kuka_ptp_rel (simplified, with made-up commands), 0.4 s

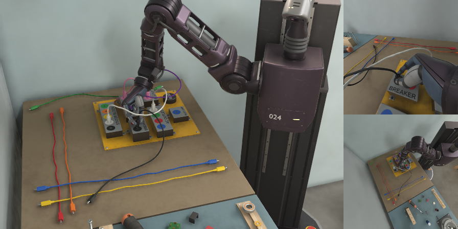R joints 163 38 82 132 -87 -70 -103, 181 -458 61, 54 39 -74, 50 -86 -9, 0, tips 8 30 104, 14 47 105, 5 38 52, -8 36 47, -19 35 43. Torso joints 502. Base. Camera 1254 -65 829, -81 -21 -55, -24 97 -1

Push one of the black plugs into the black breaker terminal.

PTP_REL {A1 -0.23, A2 -1.72, A3 -0.40, A4 -0.02, A5 -1.03, A6 -0.28, A7 1.84}
GRIP(0.0)
SET_thumb({thumb_x -0.8, thumb_y -14.9, thumb_z 7.2})
SET_index({index_x -3.0, index_y 13.3, index_z 7.3})
